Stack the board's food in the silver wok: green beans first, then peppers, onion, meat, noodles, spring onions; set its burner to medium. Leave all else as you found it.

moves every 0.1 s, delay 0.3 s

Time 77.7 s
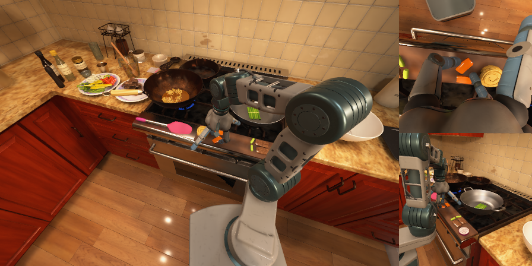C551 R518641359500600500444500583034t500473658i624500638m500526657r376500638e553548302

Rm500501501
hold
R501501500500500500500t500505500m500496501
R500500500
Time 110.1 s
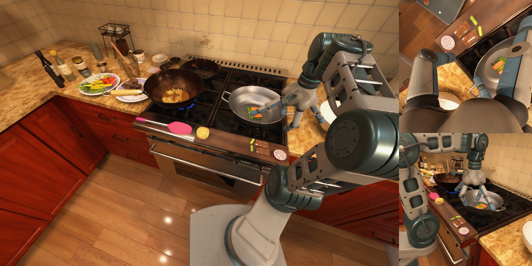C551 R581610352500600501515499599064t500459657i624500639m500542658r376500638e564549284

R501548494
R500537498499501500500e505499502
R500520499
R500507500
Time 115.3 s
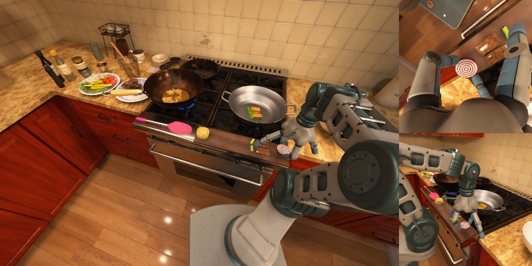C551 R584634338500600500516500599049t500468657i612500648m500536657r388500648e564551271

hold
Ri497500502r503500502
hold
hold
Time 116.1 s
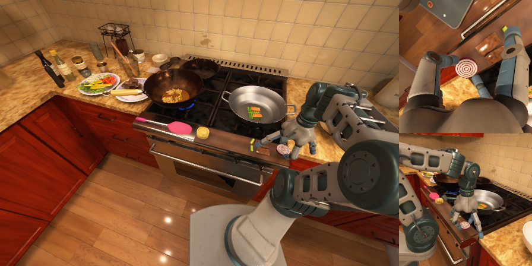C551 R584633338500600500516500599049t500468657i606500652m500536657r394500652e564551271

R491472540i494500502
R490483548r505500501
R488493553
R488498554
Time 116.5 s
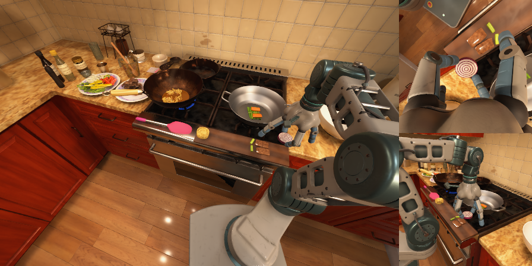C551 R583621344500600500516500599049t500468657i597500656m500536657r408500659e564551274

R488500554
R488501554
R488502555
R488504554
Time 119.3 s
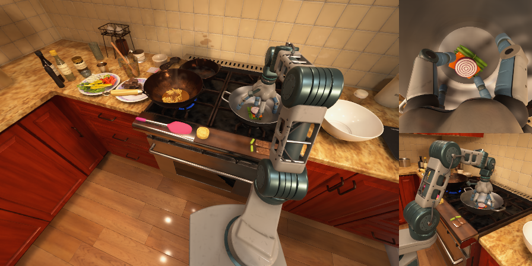C551 R571636399500600500516500599066t500459658i591500658m500543657r415500658e562556329

R498462472500480500500i513500490r487500490
R502476455500473500500i509500493
R502489445500468500500
R501497443499466500500
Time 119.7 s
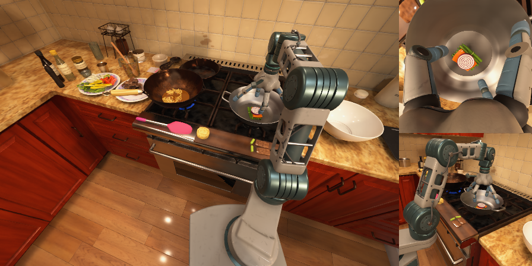C551 R569621396500600500506500600105t500438658i617500644m500561657r380500642e562554325

R502499444499466500500i501500499
R502500445499466500500
R502501445499466500500
R502502444498466500500
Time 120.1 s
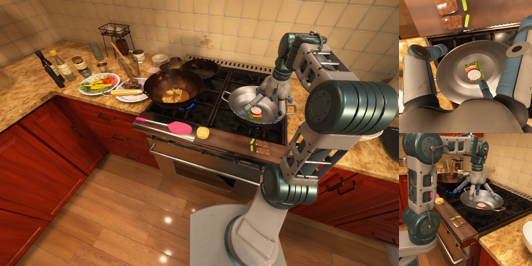C551 R570617374500600501461499592109t500436658i624500638m500564657r376500638e564549305

R503505443498466500500
R502514445499468500500
R502525450499472500500
R501531467499482500500
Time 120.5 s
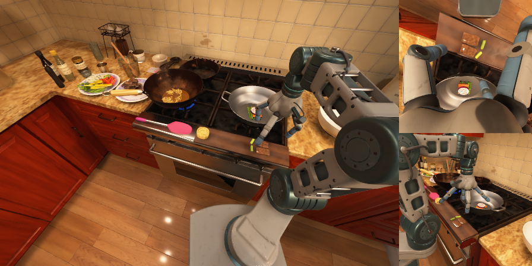C551 R571617351500600501422499563109t500436658i624500638m500564657r376500638e567549281

R501530484499491500500e507501490
R500519495e504499500
hold
hold
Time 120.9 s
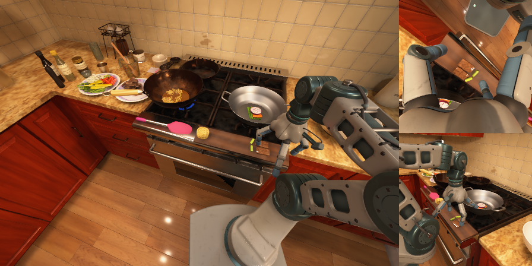C551 R571627335500600501406500533109t500436658i624500638m500564657r376500638e571553263

hold
hold
R503507504
R505515509
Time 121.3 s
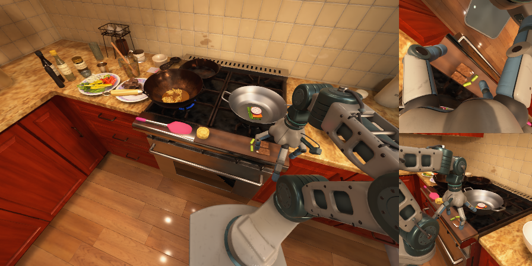C551 R571631334500600500405500532109t500436658i624500638m500564657r376500638e572553262

R505520512
R504520513
R502516511500500500500
R501512508
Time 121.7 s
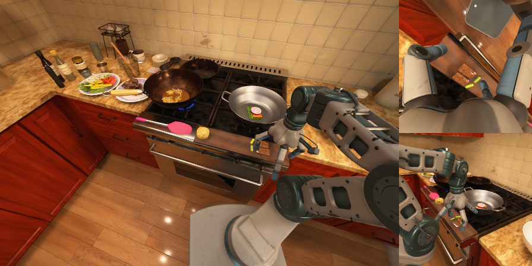C551 R573635336500600500405500532109t500436658i624500638m500564657r376500638e572552265

R500507504
hold
hold
hold
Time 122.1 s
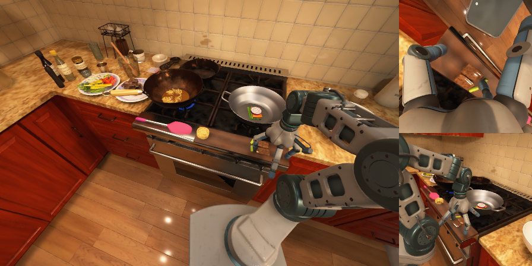C551 R574641340500600500405500532109t500436658i624500638m500564657r376500638e571550272

R498500501
R496501501
R495502502
R496502502
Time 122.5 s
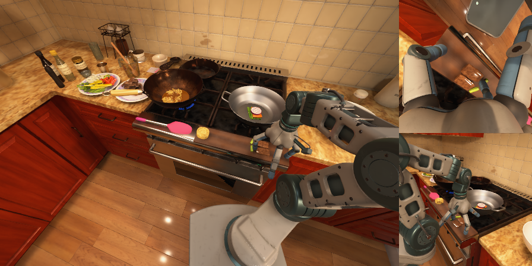C551 R574641340500600500405500532109t500436658i624500638m500564657r376500638e571550273

R497502501
hold
R501502499
R502503499
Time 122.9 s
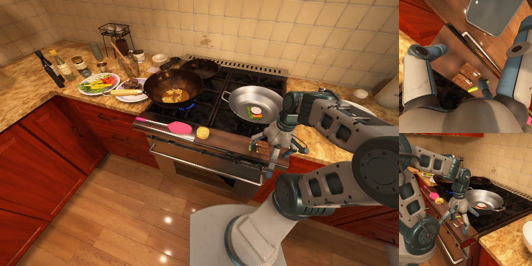C551 R572642341500600500405500532109t500436658i624500638m500564657r376500638e571550274

hold
R501501500
hold
hold
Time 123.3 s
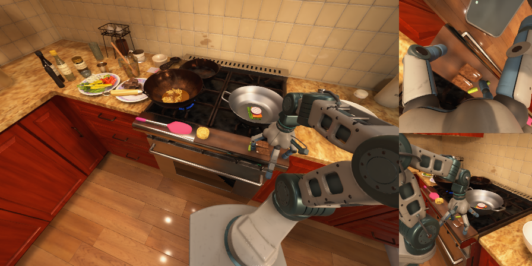C551 R572643341500600500405500532109t500436658i624500638m500564657r376500638e571550274

hold
Rt500505500m500495500
hold
Rm500495500
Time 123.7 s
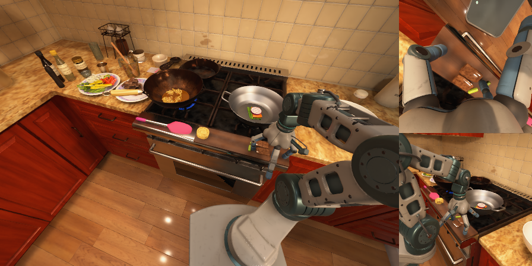C551 R572643341500600500405500532109t500436658i624500638m500564657r376500638e571550274

Rt500505500m500495500
Rt500505500m500495500
Rt500505500m500495500
Rt500505500m500495500
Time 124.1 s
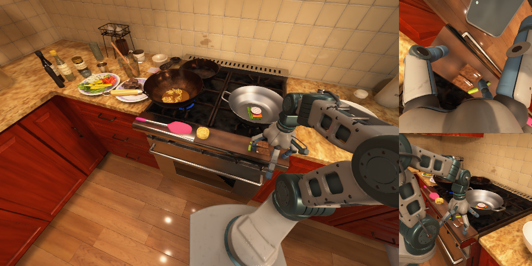C551 R572643341500600500405500532101t500440658i624500638m500560657r376500638e571550274

Rt500505500m500495500
Rt500505500m500495500
Rt500505500m500495500
Rt500505500m500495500
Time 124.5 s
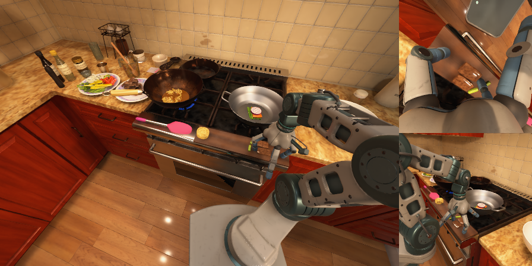C551 R572643341500600500405500532092t500445657i624500638m500555657r376500638e571550274

Rt500505500m500495500
Rt500505500m500495500
Rt500505500m500495500
Rt500505500m500495500
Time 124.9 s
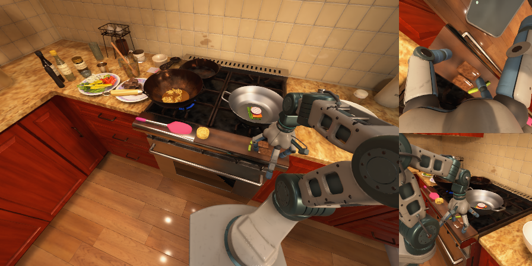C551 R572643341500600500405500532082t500449658i624500638m500550657r376500638e571550274

Rt500505500m500495500
Rt500505500m500495500
Rt500505500m500495500
Rt500505500m500495500
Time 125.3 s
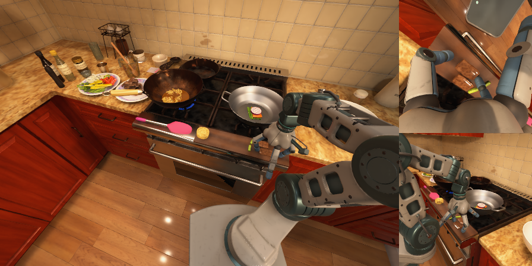C551 R572643341500600500405500532073t500454658i624500638m500546657r376500638e571550274

Rt500505500m500495500
Rt500505500m500495500
Rt500505500m500495500
Rt500505500m500495500
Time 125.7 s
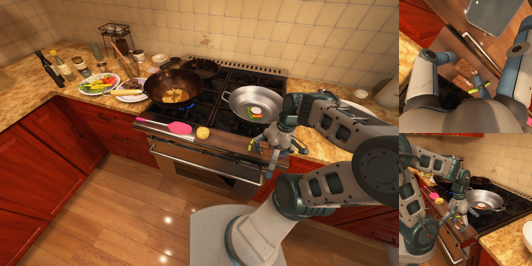C551 R572643341500600500405500532063t500459658i624500638m500541657r376500638e571550274

Rt500506500m500495500
Rt500506500m500495500
Rt500502499m500496499
Rt500502498i497500502r503500502
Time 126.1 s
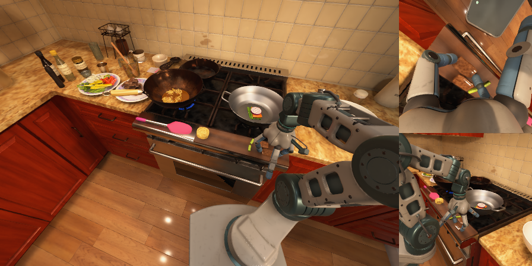C551 R572643341500600500405500532054t500463658i624500638m500536658r376500638e571550274

Ri496500503m500496498r504500504
Ri495500504r505500504
Ri495500504r507500505
hold
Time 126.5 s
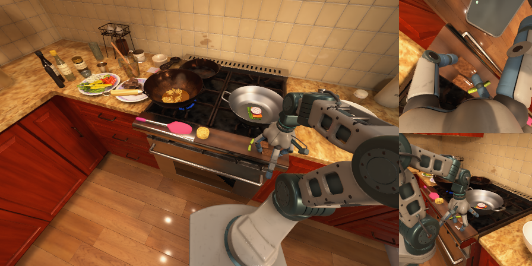C551 R572643341500600500405500532052t500464658i623500639m500535658r377500639e571550274

Rt500502500i496500503r504500503
Ri496500503
R500500500
R500497498
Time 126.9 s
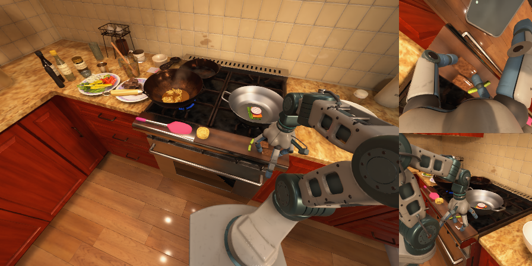C551 R572643341500600500405500532052t500464657i617500644m500535657r385500645e571550274

R500493497
R500488495
R500485493
R500484490
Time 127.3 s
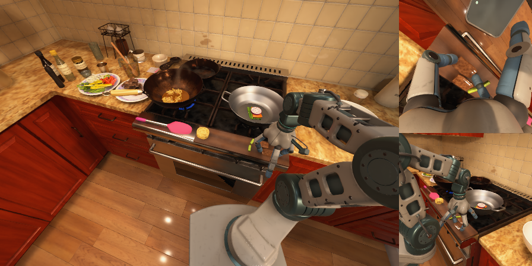C551 R572642340500600500405500532052t500464657i614500646m500535657r386500646e571550273

R500484489
R500490493
hold
hold
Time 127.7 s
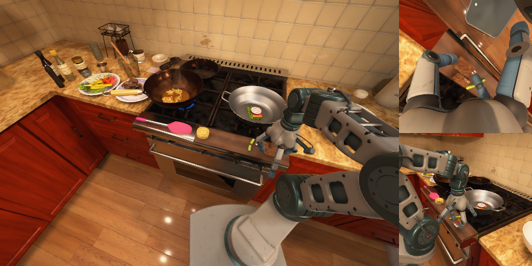C551 R572637337500600500405500532052t500464657i614500646m500535657r386500646e571551268

hold
hold
Ri497500502r503500502
hold
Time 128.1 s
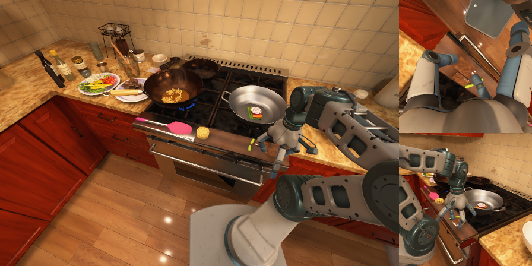C551 R572634336500600500405500532052t500464657i614500646m500535657r386500646e571552265

hold
Ri497500502r503500502
hold
Ri497500502r503500502
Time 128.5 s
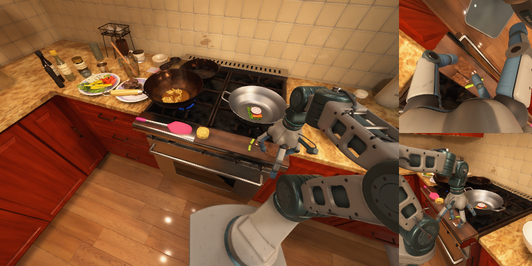C551 R572634336500600500405500532052t500464657i612500647m500535657r388500647e571552265

Ri497500502r503500502
hold
hold
R500487501i489500506r511500506
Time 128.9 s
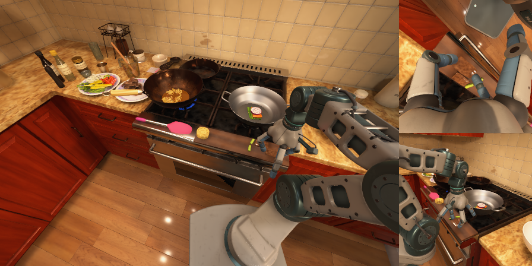C551 R572634336500600500405500532052t500464657i609500649m500535657r390500649e571552265

R500474504
R499465514i490500505r509500505
R499464527i494500502r506500502
R499472540i495500501r504500501
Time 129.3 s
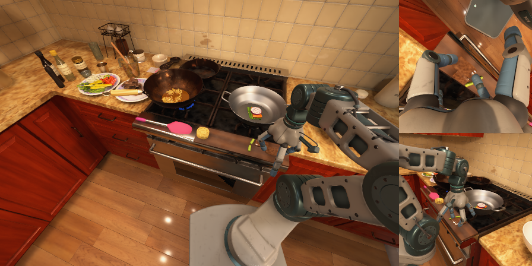C551 R572632336500600500405500532052t500464657i606500651m500535657r394500651e571552265

R499483549i495500501r504500501
R498492554
R498498555
R498500555
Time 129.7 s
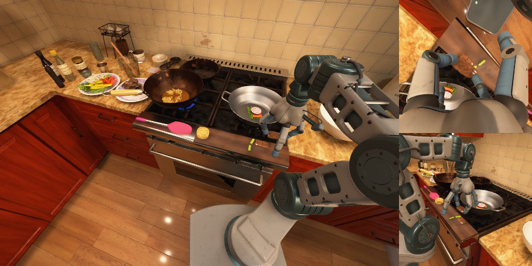C551 R572618349500600500405500532052t500464657i594500656m500535657r405500656e570550274

R499501556
R499501556
R499503556
R498508554
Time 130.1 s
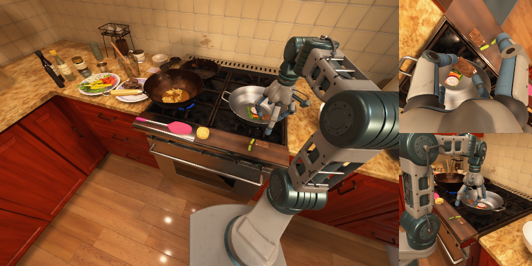C551 R571616371499600499405500532052t500464657i592500657m500535657r406500657e568549297

R498516550
R499528532
R500537514
R501533502
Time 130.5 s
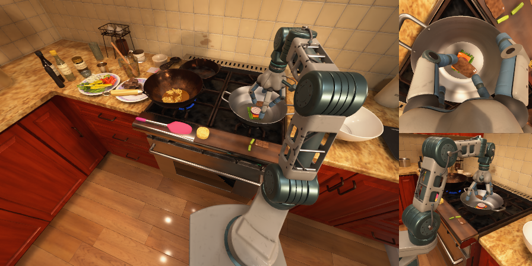C551 R571619394500600499405500532052t500464657i592500657m500535657r406500657e566553320

R500523500
R500512500
R500504500
hold
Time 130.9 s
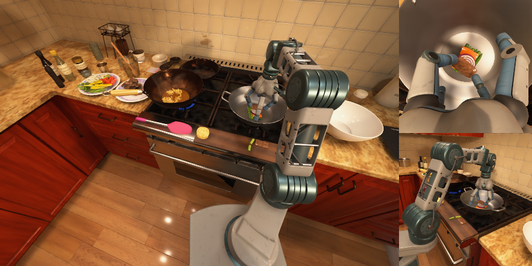C551 R571632400500600500405500532052t500464657i592500657m500535657r406500657e565557328

R500500500
hold
Rt500490500m500509500r500500501
Rt500485500m500508500
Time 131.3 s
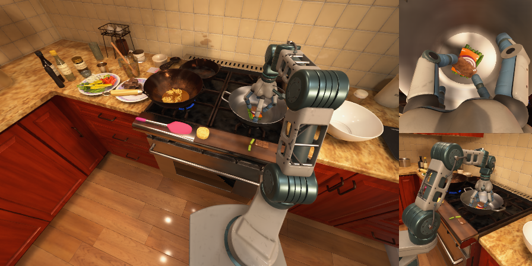C551 R571634400500600500405500532052t500464657i592500657m500535657r406500657e566557328

Rt500485500m500508500
Rt500497500
Rt500503500m500501500
Rt500505500
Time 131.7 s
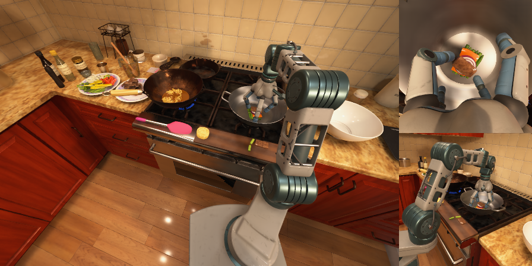C551 R571634400500600500405500532070t500453657i592500657m500541657r406500657e566557328

hold
hold
hold
hold
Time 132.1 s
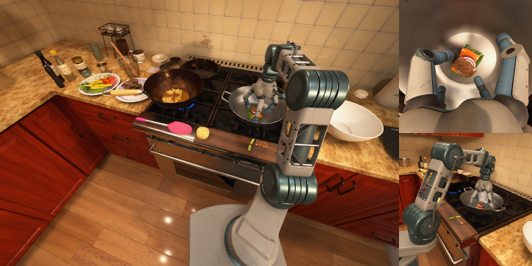C551 R571634400500600500405500532071t500454657i592500657m500544657r406500658e566557328

R497478501500501500500t500489500i528500485m500513500r473500483
R495458498500504500500t500477500i527500486m500525500
R496456481500514500500t500476500i522500487m500527500
R498468462500524500500i512500491m500518500r488500491e502485462
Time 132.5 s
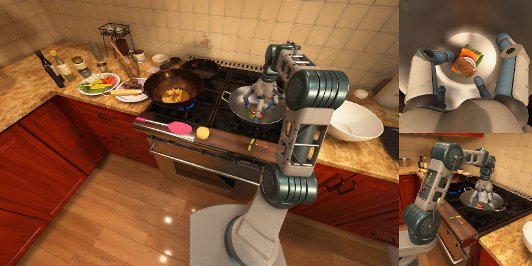C551 R571633399500600500405500532071t500454657i592500657m500544657r406500657e566557328

R501483448500532500500i508500493
R502494442499535501500
R501499442499536501500
R501500443499536501500
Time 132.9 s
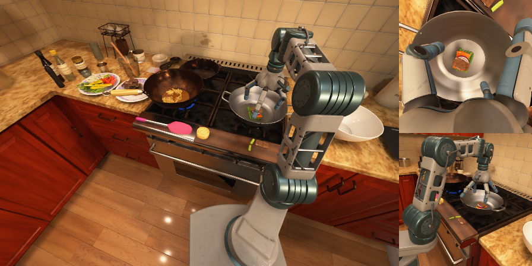C551 R569617390500600501416500554123t500429658i620500641m500570658r378500640e565553320

R502500443499536501500
R502502443498536501500
R502511443498535501500
R501522448499531500500
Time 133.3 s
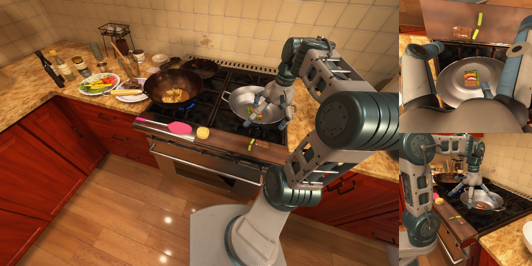C551 R570617366500600502454499589125t500428658i624500638m500572658r376500638e565548296

R500531465499522500500
R500532483499512501500
R500521495
R500508498499501500500
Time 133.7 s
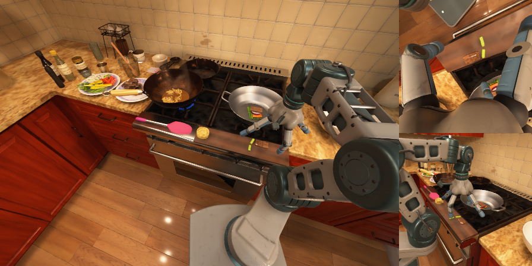C551 R571623344500600502499498600125t500428658i624500638m500572658r376500638e564551274

hold
R500500500
hold
R499504500
